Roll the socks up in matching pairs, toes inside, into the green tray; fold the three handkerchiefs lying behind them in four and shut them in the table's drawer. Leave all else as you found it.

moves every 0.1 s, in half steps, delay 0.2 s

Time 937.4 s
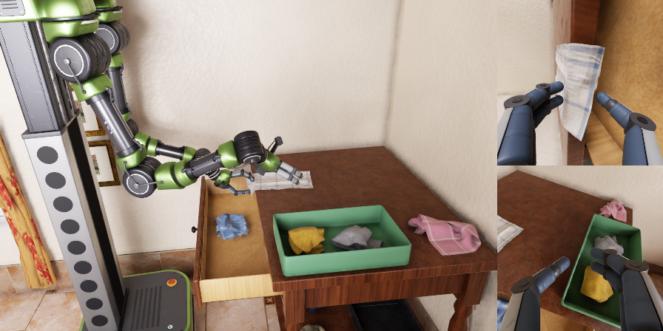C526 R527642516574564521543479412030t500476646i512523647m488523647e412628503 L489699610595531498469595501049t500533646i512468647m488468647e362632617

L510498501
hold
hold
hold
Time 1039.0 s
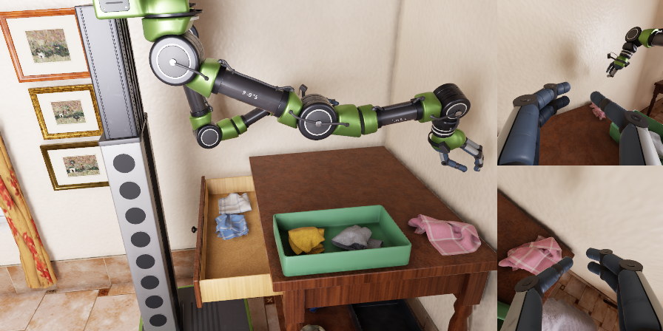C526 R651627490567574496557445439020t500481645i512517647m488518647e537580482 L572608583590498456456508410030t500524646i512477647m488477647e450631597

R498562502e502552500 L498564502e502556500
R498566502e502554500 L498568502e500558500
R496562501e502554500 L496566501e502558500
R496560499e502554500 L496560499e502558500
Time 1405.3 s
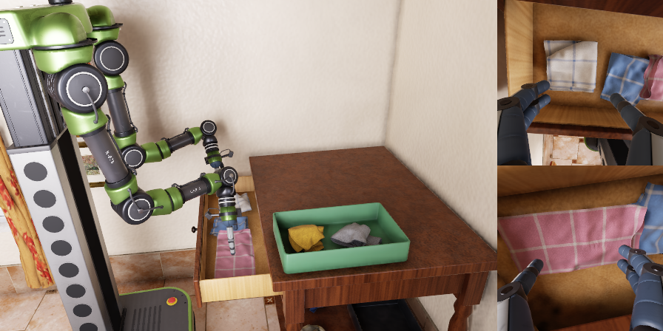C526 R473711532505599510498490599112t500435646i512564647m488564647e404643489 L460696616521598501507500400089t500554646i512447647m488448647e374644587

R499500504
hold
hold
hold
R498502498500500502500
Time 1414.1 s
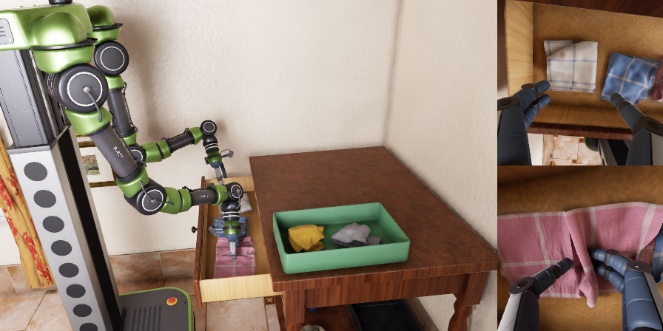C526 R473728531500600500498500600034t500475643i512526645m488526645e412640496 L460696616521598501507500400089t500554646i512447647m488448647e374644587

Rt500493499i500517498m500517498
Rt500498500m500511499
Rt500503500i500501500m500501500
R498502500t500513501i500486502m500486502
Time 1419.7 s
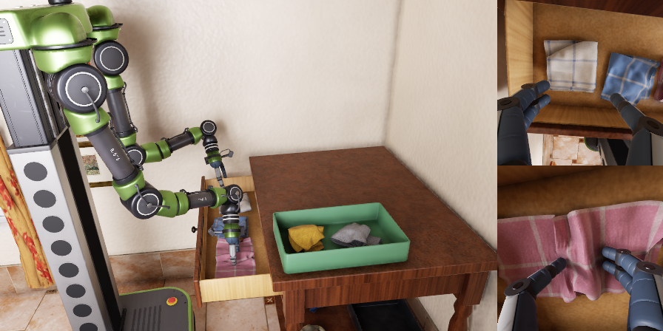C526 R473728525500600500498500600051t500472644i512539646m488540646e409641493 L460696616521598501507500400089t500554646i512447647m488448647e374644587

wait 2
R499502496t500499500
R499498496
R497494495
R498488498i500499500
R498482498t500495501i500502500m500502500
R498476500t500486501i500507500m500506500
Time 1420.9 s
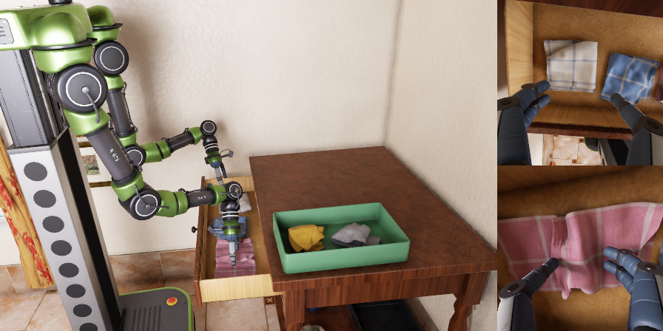C526 R473724525500600499498501600071t500457646i512544646m488544646e408641492 L460695616521598501507500400089t500554646i512447647m488448647e374644587

R498470500
R500472498
R500476498
R500482498
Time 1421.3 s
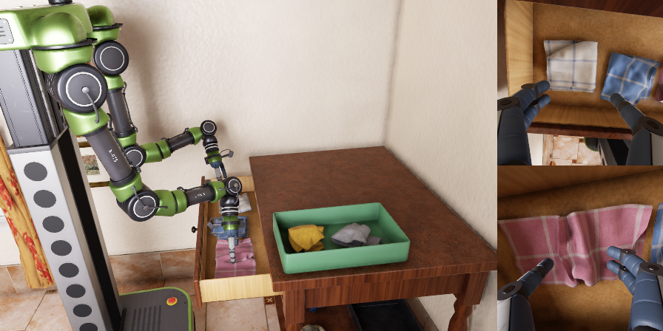C526 R473719525500600499498501600079t500451646i512547646m488548646e407642491 L460696616521598501507500400089t500554646i512447647m488448647e374644587

R498488500
hold
hold
hold
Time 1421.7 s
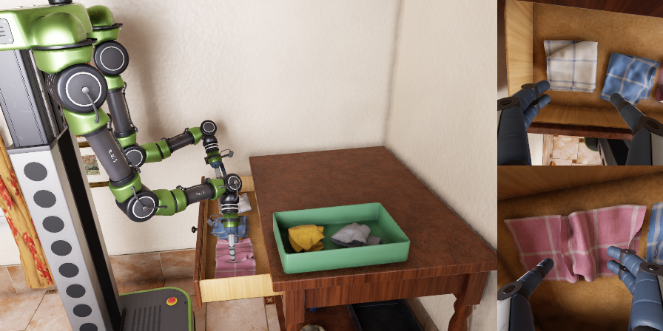C526 R473716525500600499498501600079t500451646i512547646m488548646e407642491 L460696616521598501507500400089t500554646i512447647m488448647e374644587

hold
R498504498
R499508496
R499514494
R501518494502500500500
R501522494
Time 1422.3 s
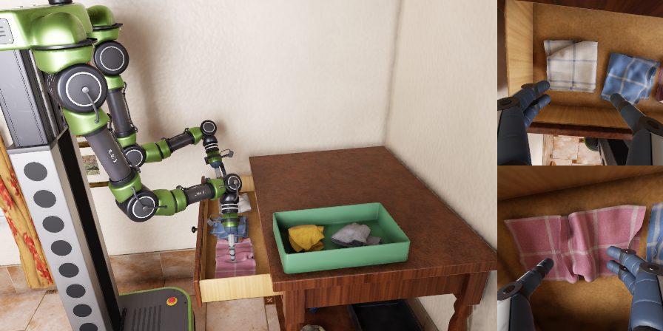C526 R473717525500600499498501600079t500451646i512547646m488548646e407642491 L460696616521598501507500400089t500554646i512447647m488448647e374644587

R501522492
R499524492
R499522492
R499524494
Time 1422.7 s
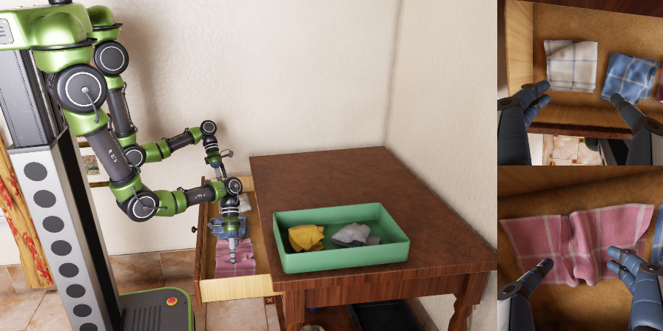C526 R473720524499600500498500600079t500451646i512547646m488548646e407642491 L460696616521598501507500400089t500554646i512447647m488448647e374644587

R501522494502500498500
R499520494
R499516494
R499510496
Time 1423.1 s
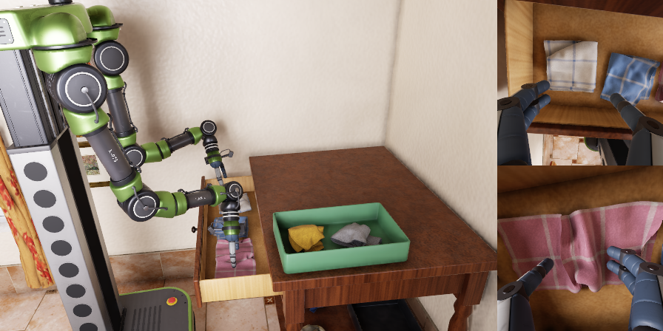C526 R473724523499600500498500600079t500451646i512547646m488548646e408642491 L460696616521598501507500400089t500554646i512447647m488448647e374644587

hold
hold
hold
hold
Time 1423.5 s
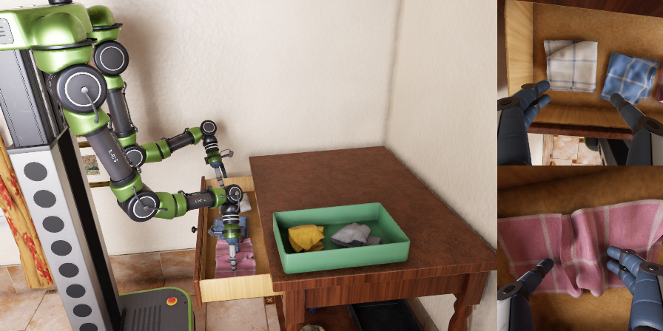C526 R473726523500600501498499600079t500451646i512547646m488548646e408642491 L460696616521598501507500400089t500554646i512447647m488448647e374644587

R500502500
hold
R498504500
R498504500
R498506500
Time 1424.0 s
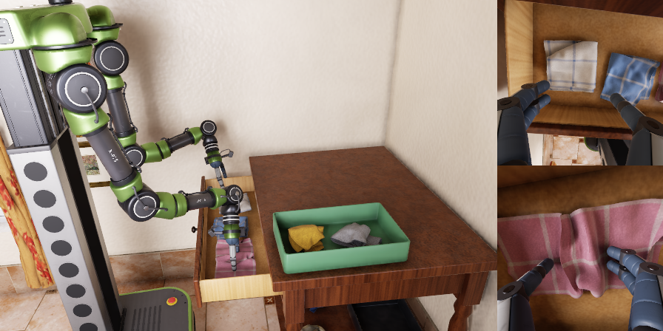C526 R473726523500600501498499600079t500451646i512547646m488548646e408642491 L460696616521598501507500400089t500554646i512447647m488448647e374644587

R500506498
R500506498
R498506498
hold
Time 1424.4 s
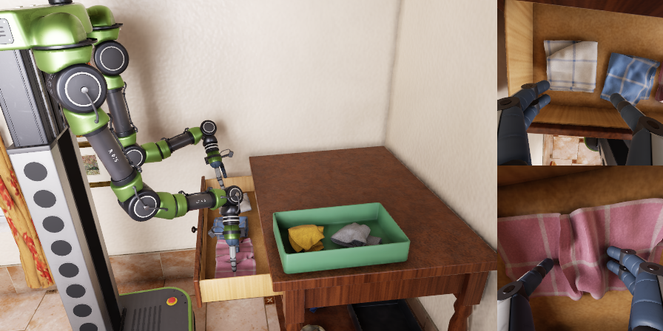C526 R473727523500600501498499600079t500451646i512547646m488548646e408642491 L460696616521598501507500400089t500554646i512447647m488448647e374644587

R498506500
R498508498
R498500498i500501500
hold
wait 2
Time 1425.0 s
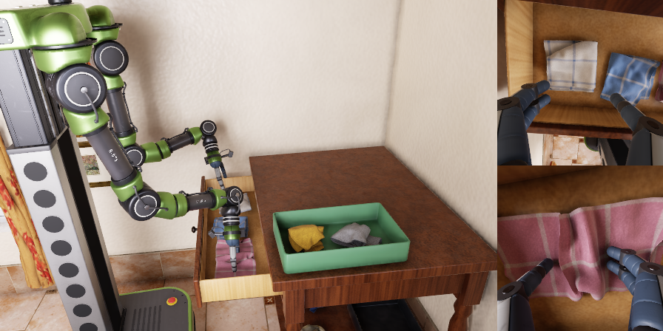C526 R473728523500600501498499600079t500451646i512547646m488547646e408641491 L460696616521598501507500400089t500554646i512447647m488448647e374644587

Rm500501501
hold
Ri500501501
R498500500i500501500
hold
R498502500i500499500
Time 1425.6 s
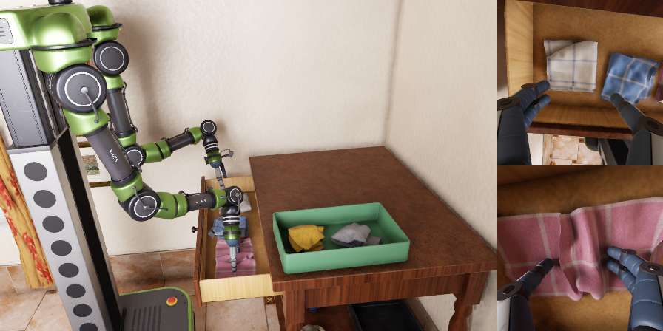C526 R473728523500600501498499600080t500451646i512548647m488548647e408642491 L460696616521598501507500400089t500554646i512447647m488448647e374644587

Rt500498500i500501500m500503500
hold
Rt500496500i500504500m500506500
Rt500496500m500506499
Rt500496500
hold
Rt500496500i500504500m500502500
Rm500501500
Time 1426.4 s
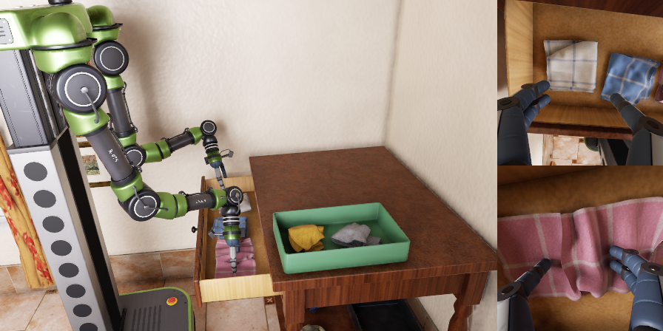C526 R473728523500600501498499600088t500447646i512551647m488553646e408642491 L460696616521598501507500400089t500554646i512447647m488448647e374644587

Rt500495500i500506500m500502501
Rt500495499m500501500
Rt500494499i500506499m500503500
Rt500495499i500505499
R498502498t500495500i500506500m500505500
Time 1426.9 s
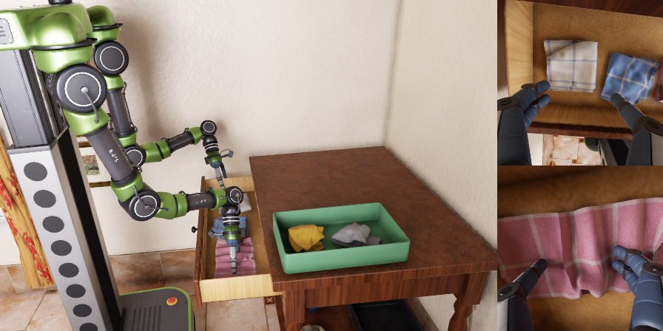C526 R473728523500600501498499600098t500441645i512557647m488556647e408642491 L460696616521598501507500400089t500554646i512447647m488448647e374644587

Ri500502500
Rt500496500i500501500m500506500
hold
Rt500496500i500502500m500506500
hold
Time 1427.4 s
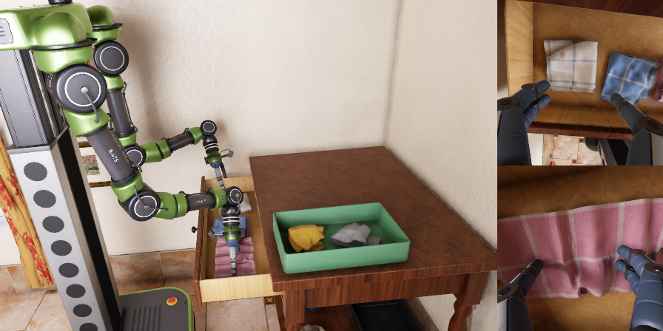C526 R473728522500600501498499600109t500435645i512562646m488561647e408642491 L460696616521598501507500400089t500554646i512447647m488448647e374644587

hold
R498502500t500500501
Rt500501501i500498501
Rt500507502i500494501m500495501
Rt500514503i500490502m500491502
Rt500520503i500485502m500486503
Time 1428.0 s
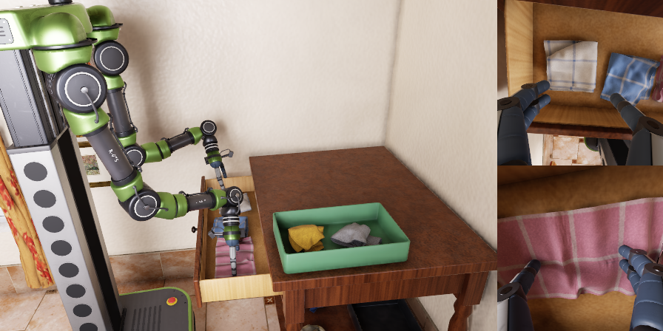C526 R473728523500600500498500600117t500431645i512564646m488567647e408641491 L460696616521598501507500400089t500554646i512447647m488448647e374644587

Rt500518502i500487502m500487502
Rt500510501i500492501m500493501
Rt500503499i500497499m500496499
Rt500500499m500499499
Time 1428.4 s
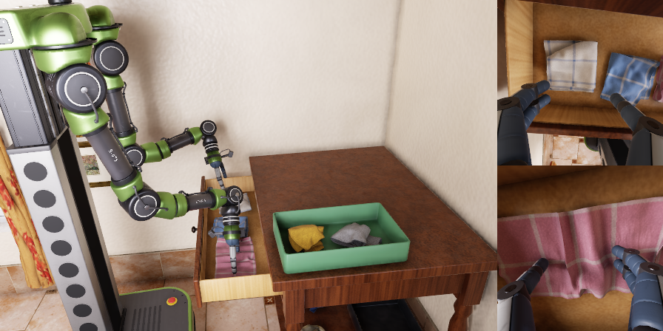C526 R473727523500600500498500600093t500445648i512553648m488557648e408641491 L460696616521598501507500400089t500554646i512447647m488448647e374644587

R500500498t500499499i500500499
R498502498i500499499m500499499
R498504498i500499500
Rt500499499
Ri500499500m500499500
R498502498
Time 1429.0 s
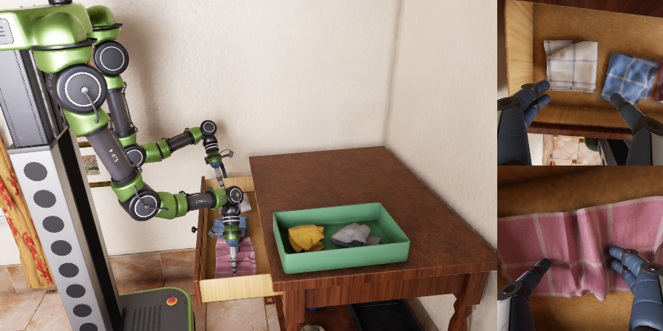C526 R473728523500600500498500600089t500447646i512551647m488555647e408642491 L460696616521598501507500400089t500554646i512447647m488448647e374644587

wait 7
R498500498
hold
hold
Ri500501500
Rt500499500i500503500m500500499
Rt500498500i500504500m500501500
Ri500504500
R498500500t500498500
Rt500495500i500505500m500502500
Ri500505500m500502500
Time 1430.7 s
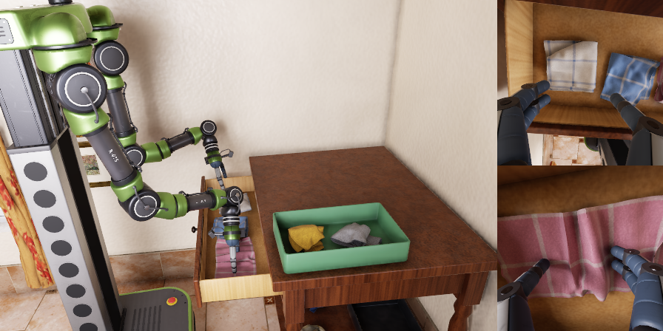C526 R473728522500600501498499600093t500445646i512554647m488555647e408642491 L460696616521598501507500400089t500554646i512447647m488448647e374644587

Rt500496500i500505500m500502500
hold
Rt500496499i500503500m500504500
Rt500496499i500501500
Rt500493499i500503500m500506500
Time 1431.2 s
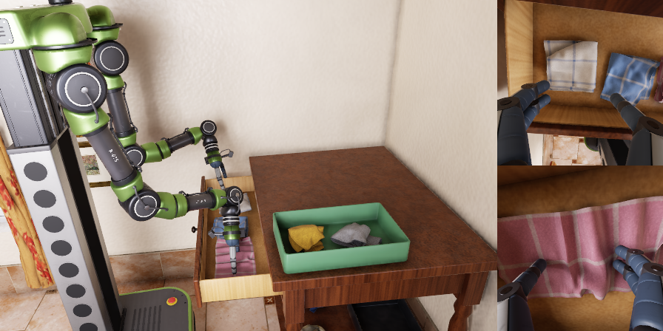C526 R473728523500600501498499600101t500440646i512559647m488557647e408642491 L460696616521598501507500400089t500554646i512447647m488448647e374644587

Rt500496500m500506500
Rt500499501
Rt500502501m500501500
Rt500500501i500503500m500501500
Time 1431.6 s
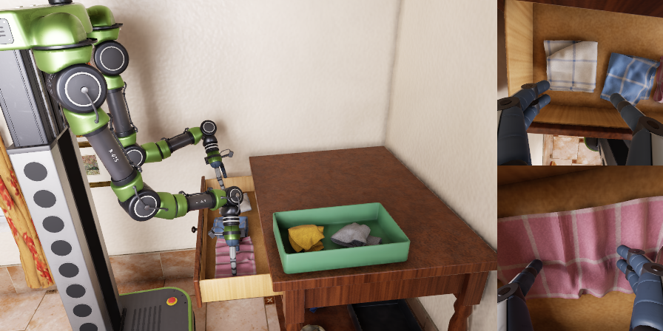C526 R473728523500600501498499600112t500434645i512562647m488564647e408642491 L460696616521598501507500400089t500554646i512447647m488448647e374644587

Rt500499500
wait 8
R498500498
hold
hold
hold
hold
R498502498
hold
hold
Rm500499500
Rt500505501i500497501m500497501
R498504498t500517502i500488502m500488502
Rt500528503i500479503m500479503
R498504500t500529501i500477502m500477502
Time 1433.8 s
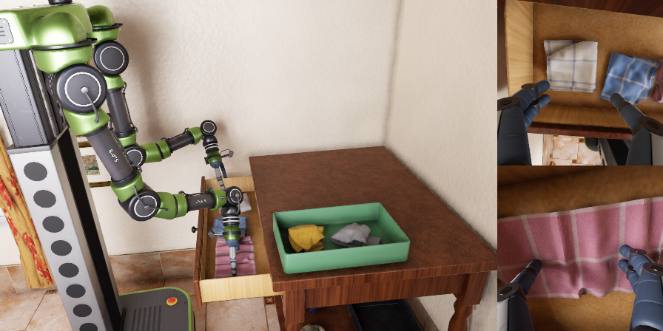C526 R473728522500600500498500600114t500434645i512565647m488565647e408642491 L460696616521598501507500400089t500554646i512447647m488448647e374644587

R498504498t500526498i500478500m500478500
Rt500515497i500485498m500486498
R499504496t500504498i500493498m500493498
Rt500489500i500505499m500505499
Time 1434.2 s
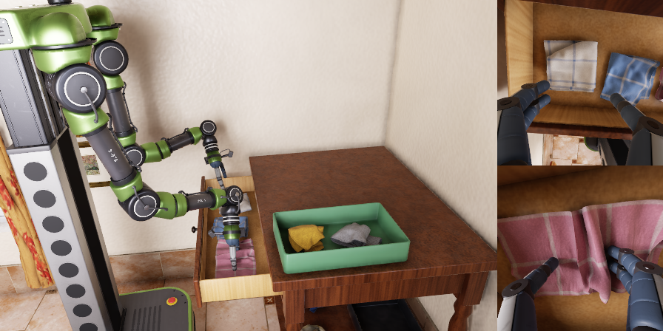C526 R473727523500600501498499600066t500462647i512546649m488545649e408641491 L460696616521598501507500400089t500554646i512447647m488448647e374644587

Rt500477501i500515500m500515500
Rt500476500i500517499m500517499
Rt500479499i500515499m500515499
R498500500t500485498i500511499m500511499
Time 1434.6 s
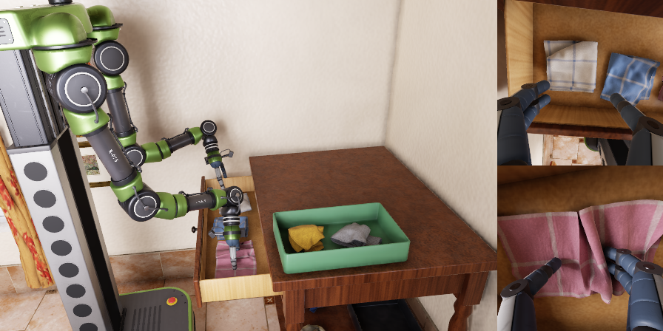C526 R473727522500600501498499600068t500459646i512545647m488544647e408642491 L460696616521598501507500400089t500554646i512447647m488448647e374644587

R498500500t500490498i500505499m500506499
R498500500t500495499i500499500m500501500
Rt500507502i500495501m500495501
R498502500t500524502i500484502m500484502
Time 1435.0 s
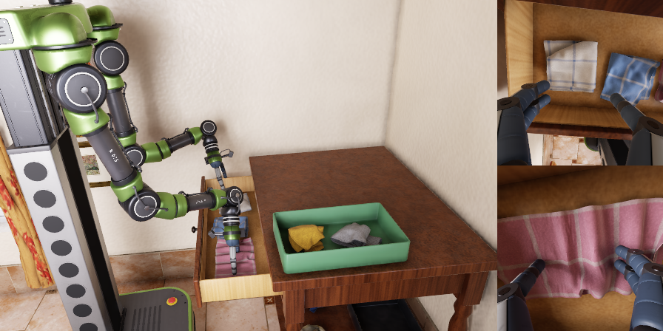C526 R473728522500600501498499600106t500437645i512560646m488560646e408642491 L460696616521598501507500400089t500554646i512447647m488448647e374644587

Rt500537500i500475501m500474501
R498504498t500538496i500472499m500471499
R498506498t500527494i500477497m500476497
Rt500519494i500479495m500478495
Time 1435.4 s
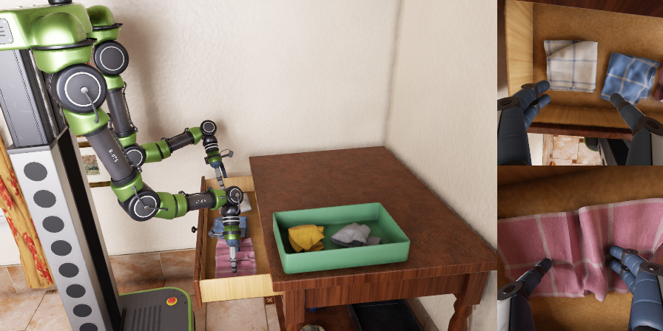C526 R473727522500600501498499600076t500455646i512547648m488548648e408642491 L460695616521598501507500400089t500554646i512447647m488448647e374644587

R498502498t500507498i500489498m500489498
Rt500488503i500507501m500507501
Rt500469505i500526503m500526503
Rt500465504i500530502m500530502
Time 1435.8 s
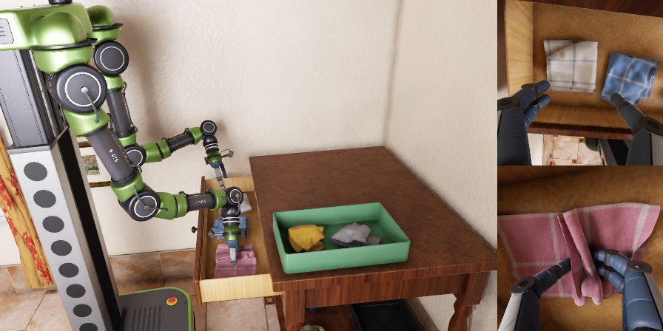C526 R473728522500600501498499600020t500484640i512521644m488521644e408642491 L460696616521598501507500400089t500554646i512447647m488448647e374644587

Rt500474501i500527500m500527500
Rt500482500i500520499m500520499
Rt500489499i500513498m500513498
Rt500493499i500506499m500507499
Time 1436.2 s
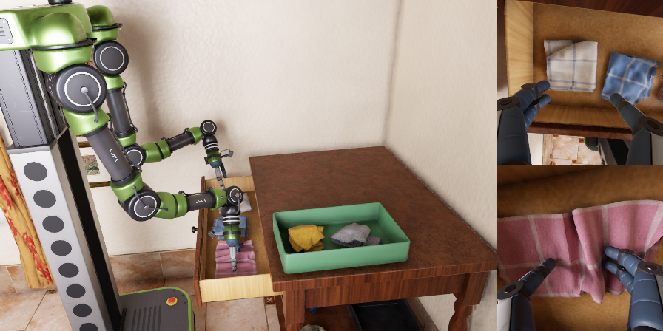C526 R473728522500600501498499600080t500451646i512548647m488548647e408642491 L460695616521598501507500400089t500554646i512447647m488448647e374644587

Rt500504500i500495500m500495500
Ri500492501m500492501
R498502498t500507501i500492501m500492501
Rt500503501i500497501m500497501
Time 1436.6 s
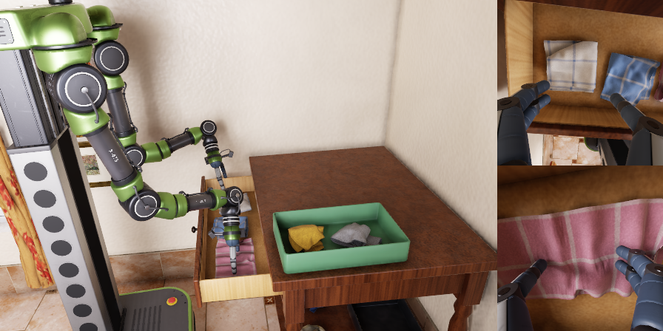C526 R473728522500600500498500600100t500442645i512559645m488559645e408642491 L460696616521598501507500400089t500554646i512447647m488448647e374644587

Rt500515500i500488501m500488501
Rt500527498i500479500m500479500
Rt500536494i500471498m500470498
Rt500530492i500473496m500473496
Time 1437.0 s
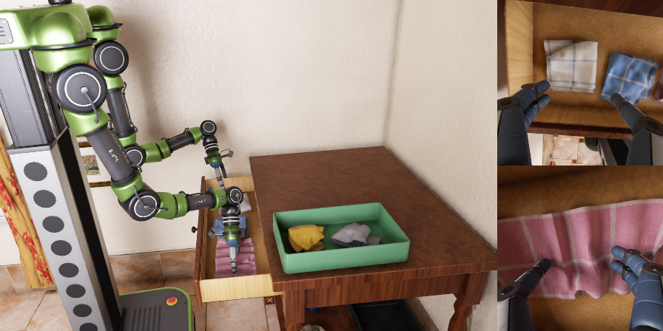C526 R473728522500600501498499600086t500449646i512552646m488552646e408642491 L460696616521598501507500400089t500554646i512447647m488448647e374644587

Rt500515495i500484497m500484497
Rt500493502i500502500m500502500
Rt500475506i500518503m500518503
Rt500471506i500521503m500521503
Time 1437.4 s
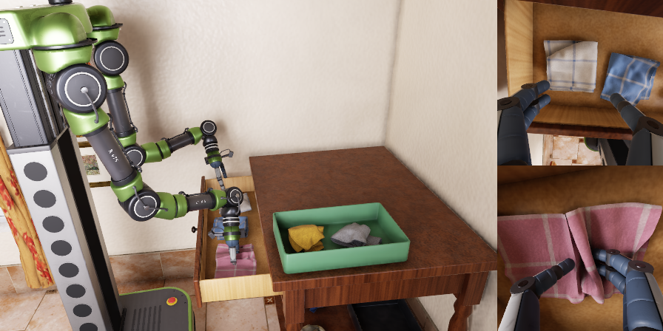C526 R473728522500600501498499600020t500485639i512523644m488523644e408642491 L460696616521598501507500400089t500554646i512447647m488448647e374644587

R498500500i500521502m500521502
Rt500485501i500516501m500516501
Rt500490500i500511500m500511500
Rt500492500
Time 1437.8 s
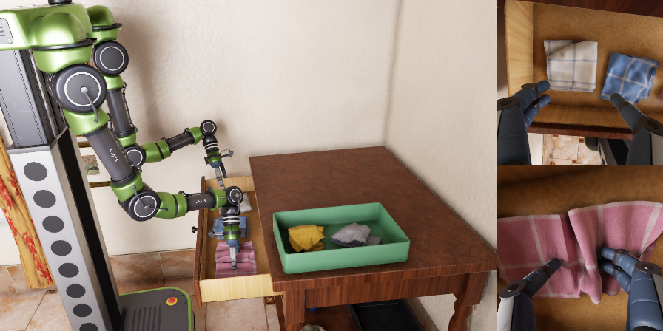C526 R473728522500600501498499600064t500460645i512541646m488541647e408642491 L460695616521598501507500400089t500554646i512447647m488448647e374644587

R498502498t500502500i500497500m500497500
Rt500505500
hold
Rt500504500i500495500m500495500
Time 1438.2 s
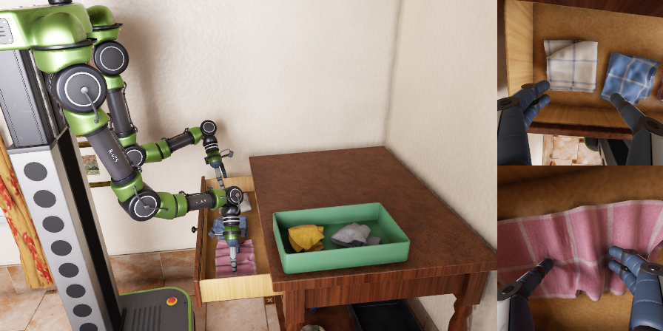C526 R473728522500600501498499600081t500451645i512550646m488550647e408642491 L460696616521598501507500400089t500554646i512447647m488448647e374644587

Ri500495500m500495500
R498504498t500505500i500496500m500497500
Rt500516498i500489499m500489499
Rt500525495i500482498m500482498
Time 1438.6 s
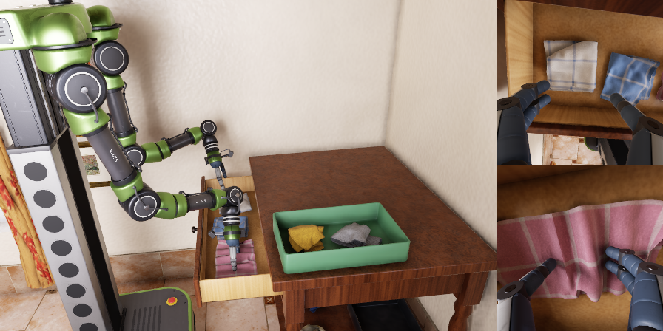C526 R473728522500600501498499600072t500456645i512545646m488545646e408642491 L460696616521598501507500400089t500554646i512447647m488448647e374644587

R496502499t500529493i500477497m500476497
Rt500519496
Rt500507499i500491499m500491499
Rt500491503i500503501m500504501
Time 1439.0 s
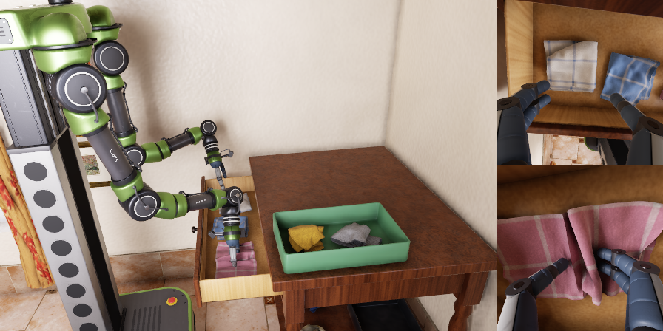C526 R473728522500600501498499600033t500479641i512529645m488529645e408642491 L460696616521598501507500400089t500554646i512447647m488448647e374644587

Rt500479506i500513503m500513503
R500500498t500478505i500515503m500515503
Ri500513502m500513502
Rt500489501i500510501m500510501
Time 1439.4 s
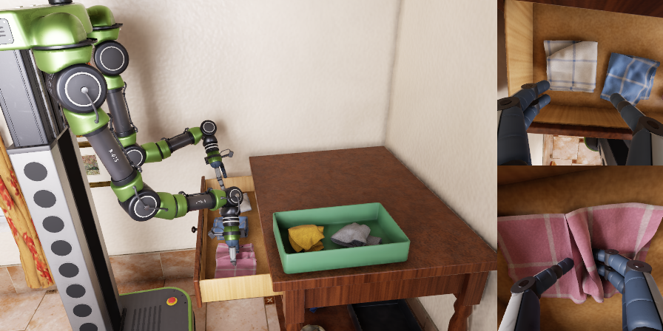C526 R473728522500600501498499600030t500478643i512525645m488525645e408642491 L460696616521598501507500400089t500554646i512447647m488448647e374644587

R498504498t500492500m500507500
Rt500493500i500505500m500506500
Rt500503500i500498500m500498500
R498502498t500516498i500489499m500488499
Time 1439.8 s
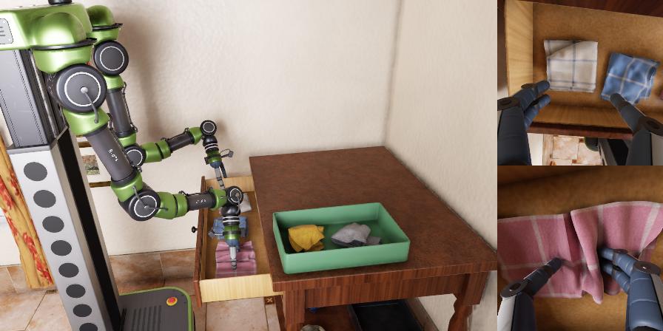C526 R473727522500600501498499600057t500463645i512537647m488537647e408641491 L460696616521598501507500400089t500554646i512447647m488448647e374644587

Rt500528493i500480496m500479496
Rt500532489i500474494m500474494
R498502500t500524492i500479495m500479495
R498500500t500482506i500511503m500510503
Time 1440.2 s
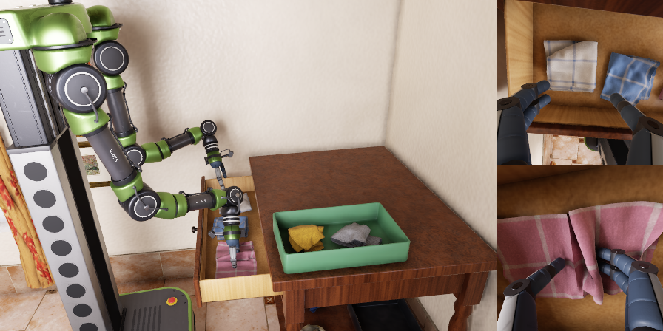C526 R473728522500600501498499600037t500475643i512529645m488529645e408642491 L460696616521598501507500400089t500554646i512447647m488448647e374644587

Rm500517505
R498498498t500474507m500518504
R498500498i500510502m500510502
Rt500492501i500506501m500506501
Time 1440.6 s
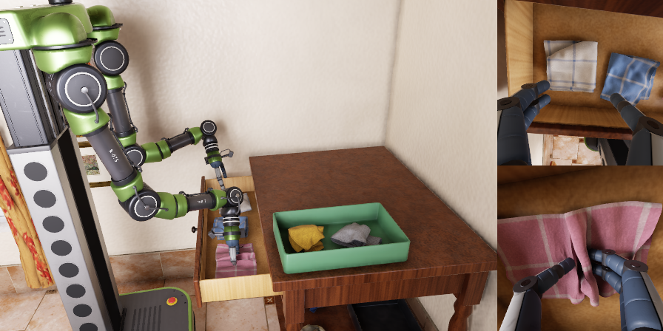C526 R473728522500600501498499600028t500478644i512523645m488523645e408642491 L460695616521598501507500400089t500554646i512447647m488448647e374644587

Rm500505501
Rt500496501
hold
hold
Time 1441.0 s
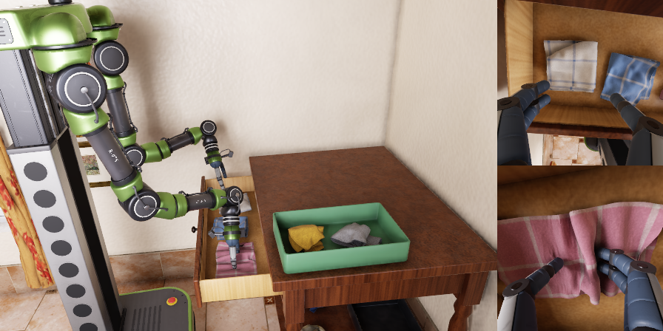C526 R473727522500600501498499600049t500466645i512532647m488532647e408642491 L460696616521598501507500400089t500554646i512447647m488448647e374644587

R498500498t500499500
R498496498m500501500
R498492498t500501500i500500501
R498488498t500498501i500501500m500503500
R498488498t500499500m500501500
R499490496t500497500i500503500m500503500
R499494494i500503500m500502500
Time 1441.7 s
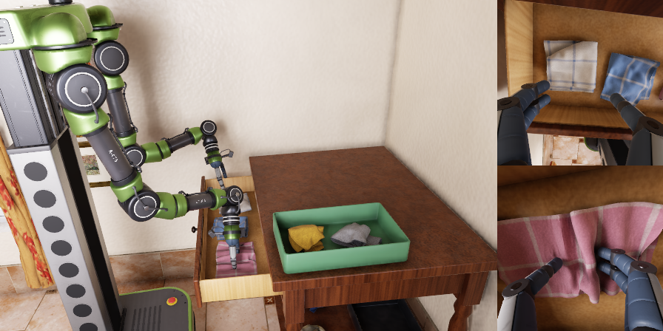C526 R473727522500600501498499600052t500465646i512534647m488534647e408642491 L460696616521598501507500400089t500554646i512447647m488448647e374644587

R499498492t500497500i500504500m500503500
R499500492t500497500m500503500
R500500490t500497500i500504500m500504500
R498500490502500500500t500496500i500504500m500504500
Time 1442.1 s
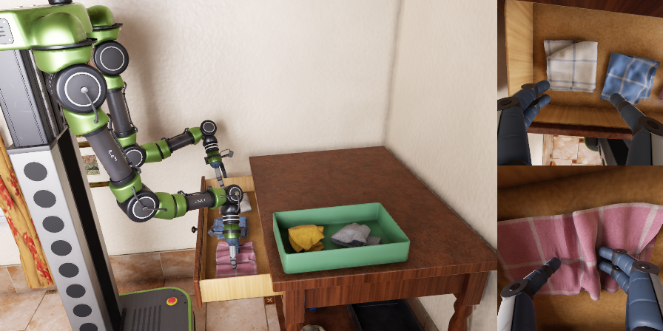C526 R473726522500600501498499600058t500462646i512537647m488537647e407642490 L460696616521598501507500400089t500554646i512447647m488448647e374644587

R498498490i500504500m500504500
R497500491t500496500i500504500m500504500
R499500492t500496500i500504500m500504500
R499500492t500495500i500505500m500505500
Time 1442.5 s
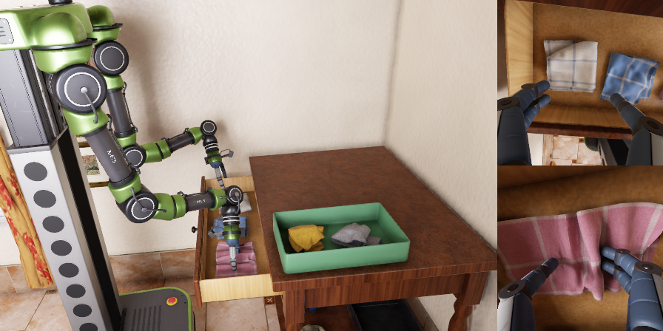C526 R473726520500600501498499600066t500458646i512541647m488541647e407642489 L460696616521598501507500400089t500554646i512447647m488448647e374644587

R499498492
R499498492t500496500i500504500m500504500
R499500492
R499500494
